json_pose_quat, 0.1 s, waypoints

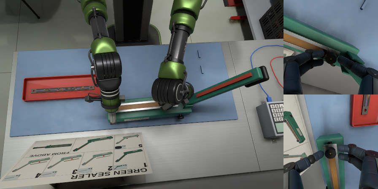R 660 -146 950, 0 0 -100, -100 1 0, 31, tips 0 -24 130, 12 23 130, -12 24 131. L 657 90 950, 0 0 -100, -34 94 0, 31, tips 0 24 129, 12 -23 131, -12 -23 130. Base. Camera 877 -109 1756, -31 9 -95, 10 99 6
{"right": {"position": [0.660, -0.146, 0.950], "rotation": [0.001, 0.703, -0.712, -0.001], "gripper": 0.031, "thumb": [0.000, -0.024, 0.130], "index": [0.012, 0.023, 0.130], "middle": [-0.012, 0.024, 0.131]}, "left": {"position": [0.657, 0.090, 0.950], "rotation": [0.001, 0.172, -0.985, 0.000], "gripper": 0.031, "thumb": [0.000, 0.024, 0.129], "index": [0.012, -0.023, 0.131], "middle": [-0.012, -0.023, 0.130]}, "base": [0.000, 0.000, 0.000]}

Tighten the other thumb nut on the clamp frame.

{"right": {"position": [0.659, -0.145, 0.949], "rotation": [0.001, 0.702, -0.712, -0.002], "gripper": 0.029, "thumb": [0.000, -0.022, 0.130], "index": [0.012, 0.021, 0.131], "middle": [-0.012, 0.022, 0.131]}, "left": {"rotation": [0.002, 0.172, -0.985, 0.001], "gripper": 0.029, "thumb": [0.000, 0.022, 0.129], "index": [0.012, -0.021, 0.131], "middle": [-0.012, -0.021, 0.130]}, "base": [0.000, 0.001, 0.000]}
